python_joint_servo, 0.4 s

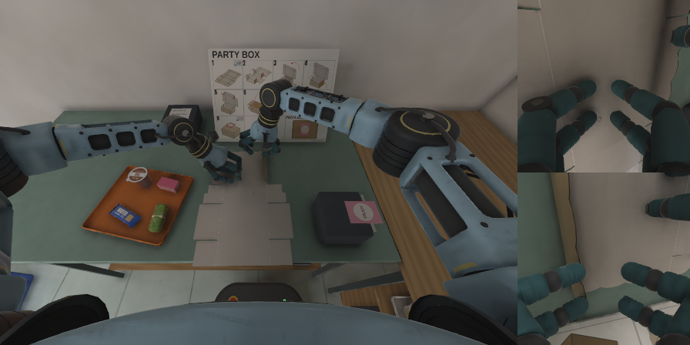R joints 86 10 -97 59 102 -72 -43, 555 8 32, -4 24 -97, 2 97 24, 28, tips 19 -22 108, 19 22 109, -19 21 109, -19 -22 109. L joints 91 45 -110 100 -69 47 -48, 472 79 22, 0 -52 -85, -1 -85 52, 14, tips 19 15 131, 19 -15 131, -19 -15 131, -19 15 131. Torso joints 627. Base. Head 0 54. Camera 125 1 517, 58 0 -81, 0 -100 0
right.servo_j([1.498, 0.168, -1.693, 1.021, 1.776, -1.260, -0.746])
right.gripper.move(0.028)
right.move_thumb(0.019, -0.022, 0.108)
right.move_index(0.019, 0.022, 0.109)
right.move_middle(-0.019, 0.021, 0.109)
right.move_ring(-0.019, -0.022, 0.109)
left.servo_j([1.590, 0.793, -1.917, 1.746, -1.200, 0.818, -0.841])
left.gripper.move(0.014)
left.move_thumb(0.019, 0.015, 0.131)
left.move_index(0.019, -0.015, 0.131)
left.move_middle(-0.019, -0.015, 0.131)
left.move_ring(-0.019, 0.015, 0.131)
torso.move(0.627)
base.move(0.000, 0.000, 0.000)
head.move(0.001, 0.949)

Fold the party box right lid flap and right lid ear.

right.servo_j([1.494, -0.047, -1.767, 0.801, 1.708, -1.346, -0.704])
right.gripper.move(0.034)
right.move_thumb(0.019, -0.025, 0.110)
right.move_index(0.019, 0.024, 0.110)
right.move_middle(-0.019, 0.025, 0.110)
right.move_ring(-0.019, -0.025, 0.110)
left.servo_j([1.580, 0.788, -1.918, 1.737, -1.198, 0.814, -0.851])
left.gripper.move(0.020)
left.move_index(0.019, -0.022, 0.133)
left.move_middle(-0.019, -0.027, 0.134)
head.move(0.002, 0.948)
